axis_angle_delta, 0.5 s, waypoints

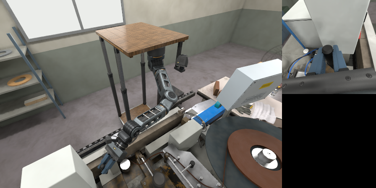R 823 -693 341, 21 -86 -47, -97 -24 0, 22. Camera 1133 -638 985, -67 38 -64, 53 85 -5

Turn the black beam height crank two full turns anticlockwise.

position: -0.1 9.2 -0.1; rotation: 0.46 0.23 0.86 0.3; gripper: 1.7
